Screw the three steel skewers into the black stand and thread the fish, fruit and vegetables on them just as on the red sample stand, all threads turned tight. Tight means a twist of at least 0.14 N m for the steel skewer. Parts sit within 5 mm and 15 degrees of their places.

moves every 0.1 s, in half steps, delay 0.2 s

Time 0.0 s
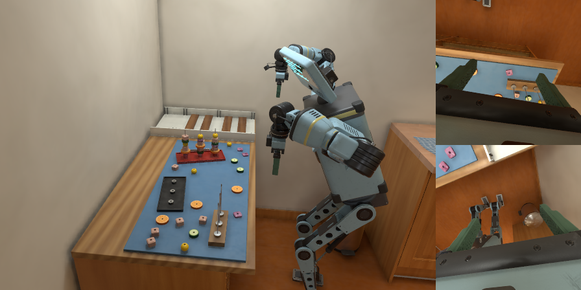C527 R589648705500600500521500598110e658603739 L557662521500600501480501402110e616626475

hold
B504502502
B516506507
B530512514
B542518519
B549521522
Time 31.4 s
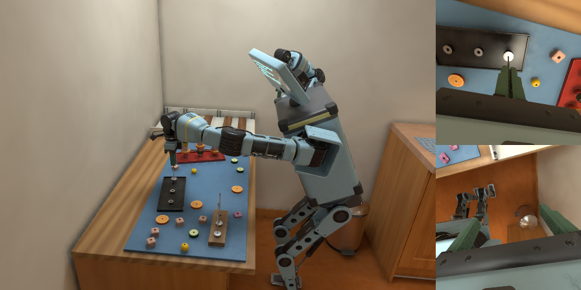C527 R589648705499600501510499599110e648632737 L451695575501600499530501595003e515642533

L499500502503608502500
L499500502503608502500
L499500502502608501500
L499500502502608501500
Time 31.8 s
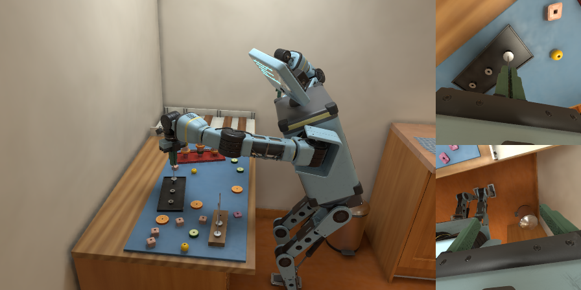C527 R589648705499600501510499599110e648632737 L451695575500600499585500553003e515643532

L499500502502610501500
L499500502502608501500e502496497
L499500502502608501500
L499500502502608501500
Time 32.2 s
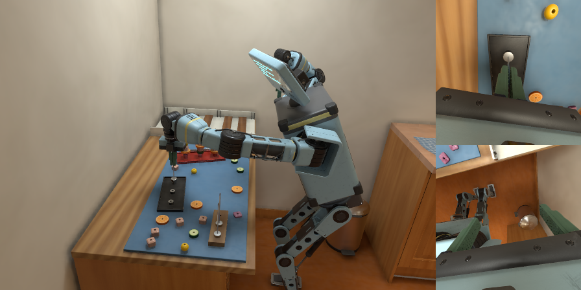C527 R589648705499600501510499599110e648632737 L451695575500600499596500474003e515644532

L499500502502608501500
L499500502502608501500
L499500502502608501500
L499500502502608501500
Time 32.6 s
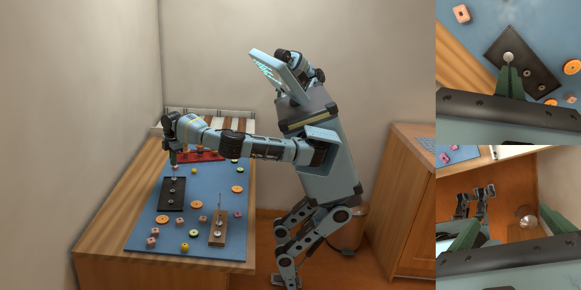C527 R589648705499600501511499599110e648631737 L451695575500600499547499412003e515644532

L499500502502600501510
L499498502502562501509
L499498502502522501500
L498500499502504501500
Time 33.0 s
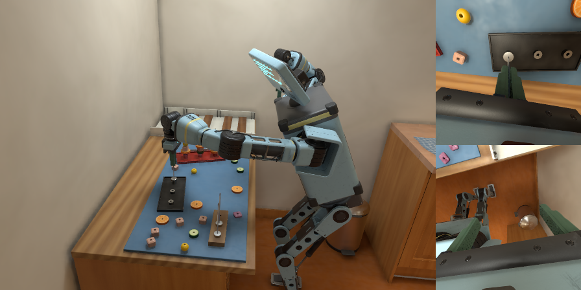C527 R589648705499600501510499599110e648631737 L451695575501600499465500406010e514645532

hold
hold
hold
L500500500500454500500
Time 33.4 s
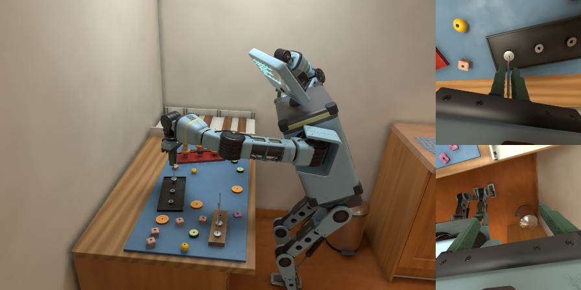C527 R589648705499600501510499599110e648631737 L451695575500600500461500408012e514645532

L500500500500410500500
L500500500501394498500
L500500500501392498500
L500500500501392498500e500494500
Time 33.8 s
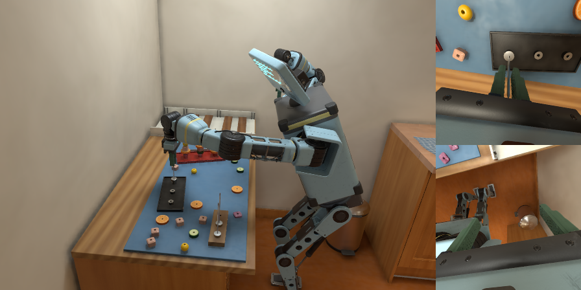C527 R589648705499600501510499599110e648631737 L451695575500600500493500400012e515645531

L502500501500392500500
L503500499498392499500
L500500500501392498500
L498502499501392498500
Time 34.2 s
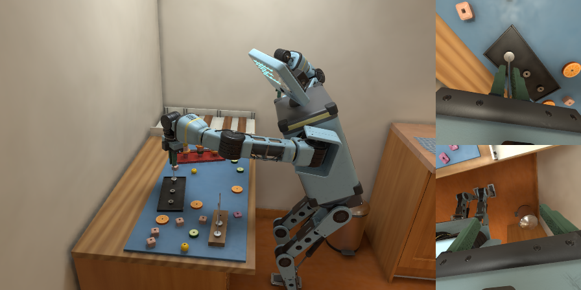C527 R589648705500600501510499599110e648632737 L451695575499600500575500434012e515644531

L498502499501392498500
L500500500500392500500
L502498501500392500500e500490500
L502500501501392498500
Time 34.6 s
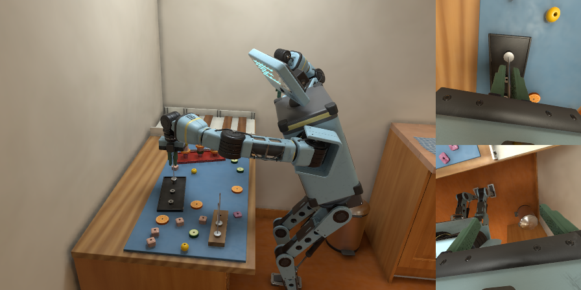C527 R589648705500600501511499599110e648632737 L451695575500600500600500509012e515644532

L500500500501394498500
L500498500498392499500
L500500500498392499500
L500502500500392500500
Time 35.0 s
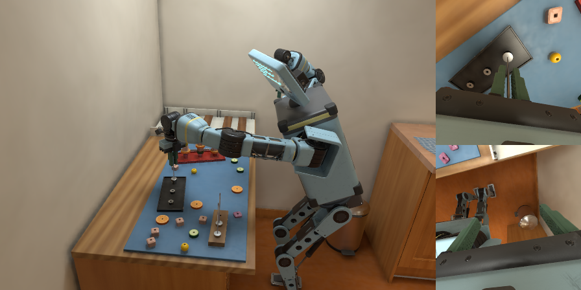C527 R589648705499600501510499599110e648632737 L451695575500600500562500578012e515643532

L501500498500392500500
L500500500501392498500
L500500500501392498500e501492503
L500500500501392498500
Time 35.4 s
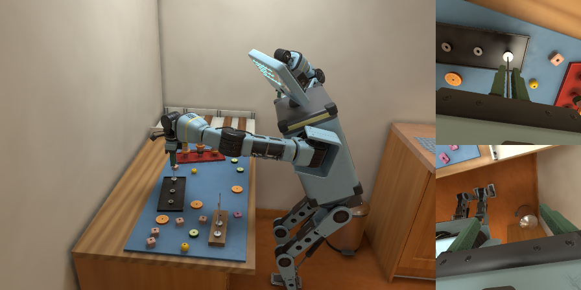C527 R589648705500600501511499599110e648632737 L451695575500600500485500599012e515642532

L500498500500394500500
L500502500498394499500
L500500500499392497500
L500500500501392498500
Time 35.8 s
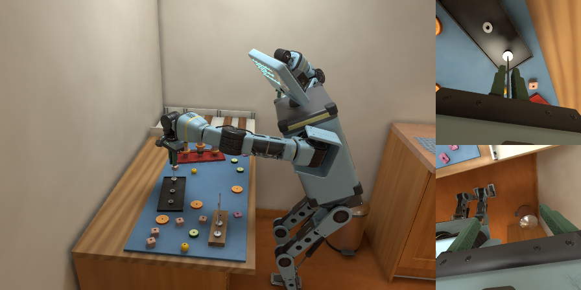C527 R589648705500600501511499599110e648632737 L451695575500600500418500558012e515641532

L500500500500392500500
L500500500498392499500
L500500500499400497500
L500500500500438500500
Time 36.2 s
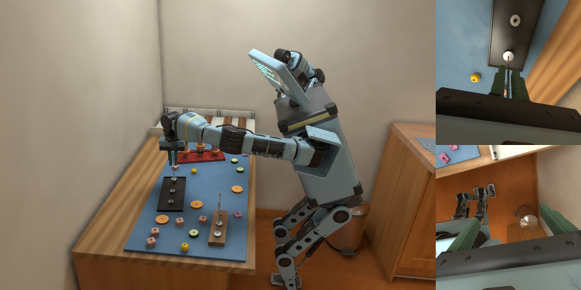C527 R589648705500600501510499599110e648632737 L451695575500600500400500490012e515640532

L500500500500478500500
hold
L502500501500500500488
hold
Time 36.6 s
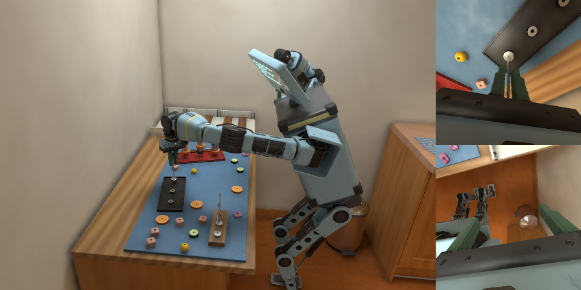C527 R589648705499600501510499599110e648632737 L451695575500600500417500445012e515639533

L500500500
hold
L500500500501508498500
L500500500501546498500e503494502
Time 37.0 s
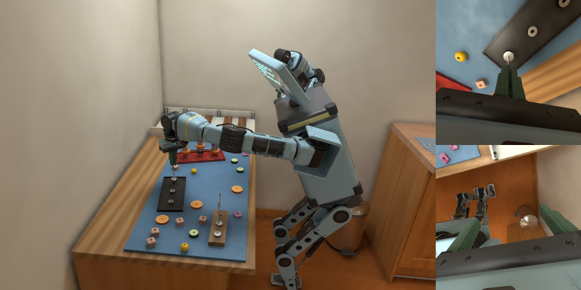C527 R589648705500600501510499599110e648632737 L451695575500600500417500445003e515639532

L500500500500586500500
L500500500500606500500
L500500500502608501500
L500500500500610500500
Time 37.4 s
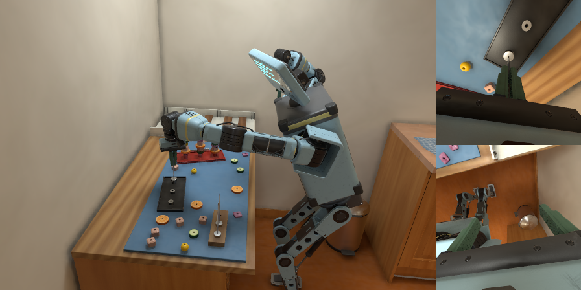C527 R589648705499600501510499599110e648632737 L451695575500600500401500485003e515639533

L500500500500610500500
L500500500502610501500
L498500499502610501500
L498500499502610501500
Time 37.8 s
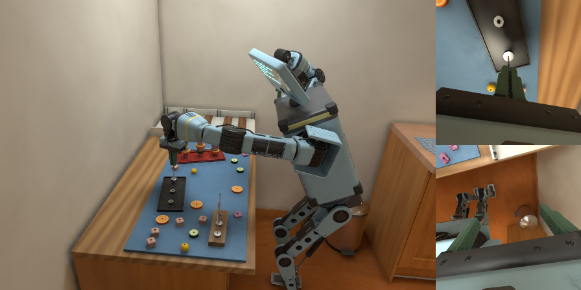C527 R589648705499600501510499599110e648632737 L451695575500600500416501554003e515640532

L497500501502610501500
L497500501501608503500
L497500501502608501500
L497500501502610501500
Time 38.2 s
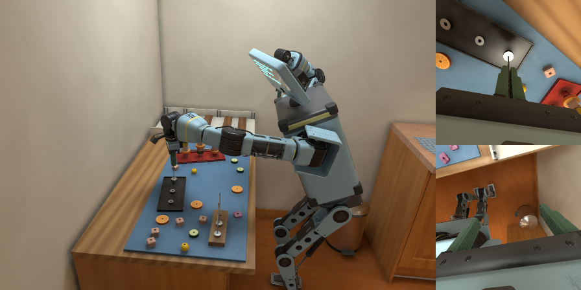C527 R589648705499600501510499599110e648632737 L451695575501600499493501600003e515642532

L497500501502610501500
L497500501502610501500
L499500502503610502500
L499500502503610502500
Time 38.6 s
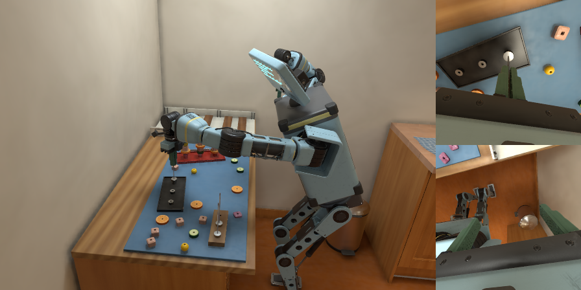C527 R589648705499600501510499599110e648632737 L451695575501600499568500573003e515643532

L499500502502610501500e498500499
L499500502502610501500
L499500502502610501500
L499500502501610503500
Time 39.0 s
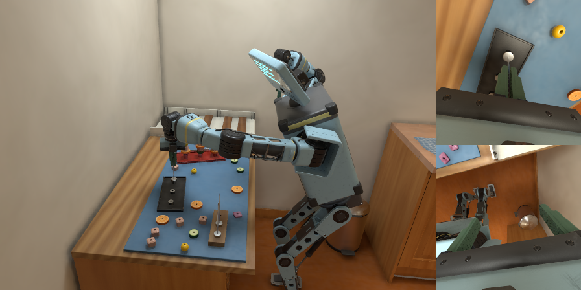C527 R589648705499600501511499599110e648632737 L451695575500600500600500509003e515644532

L499500502501608503500
L499500502501610503500
L499500502501602503510
L499500502501564503509
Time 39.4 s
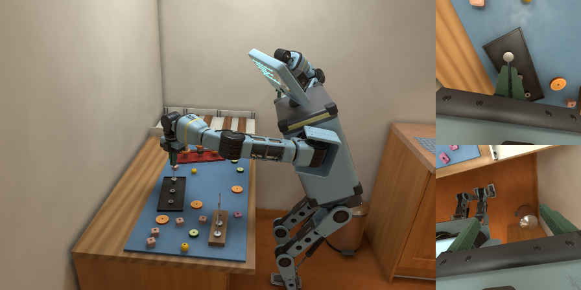C527 R589648705499600501511499599110e648632737 L451695575500600500567499426003e514645532

L499500502501524503500
hold
hold
hold
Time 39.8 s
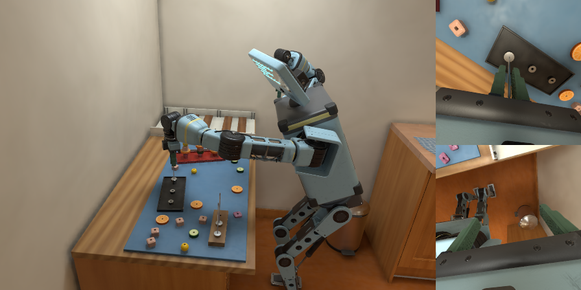C527 R589648705500600501511499599110e648632737 L451695575500600500534500406012e514645532

L498500499501456498500
L500500500501414498500e502490501
L500500500500400500500
L500498500500398500500
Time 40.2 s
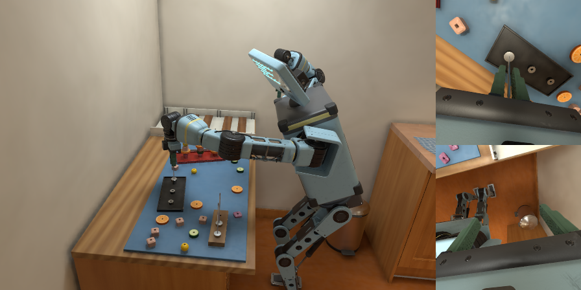C527 R589648705499600501510499599110e648632737 L451695575500600500554500416012e515645532

L501502498501396498500
L500500500501396498500
L500500500500398500500
L500500500500398500500
